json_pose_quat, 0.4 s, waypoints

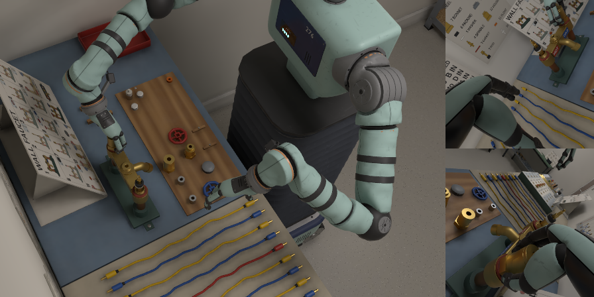R 563 -67 148, 0 0 -100, -15 99 0, 27, tips 13 19 104, 20 59 105, 5 60 104. L 411 253 245, 0 0 -100, -94 34 0, 81, tips 13 10 103, 18 -89 104, 3 -90 105. Base. Camera 813 695 1458, -32 -40 -86, -86 50 9
{"right": {"position": [0.563, -0.067, 0.148], "rotation": [0.000, -0.077, 0.997, 0.002], "gripper": 0.027, "thumb": [0.013, 0.019, 0.104], "index": [0.020, 0.059, 0.105], "middle": [0.005, 0.060, 0.104]}, "left": {"position": [0.411, 0.253, 0.245], "rotation": [0.001, 0.574, -0.819, -0.001], "gripper": 0.081, "thumb": [0.013, 0.010, 0.103], "index": [0.018, -0.089, 0.104], "middle": [0.003, -0.090, 0.105]}, "base": [0.000, 0.000, 0.000]}

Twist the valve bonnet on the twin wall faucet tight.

{"right": {"position": [0.563, -0.066, 0.148], "rotation": [0.000, -0.008, 1.000, 0.002], "gripper": 0.012, "thumb": [0.018, 0.061, 0.083], "index": [0.018, 0.038, 0.098], "middle": [0.004, 0.040, 0.096]}, "left": {"position": [0.410, 0.254, 0.245]}}
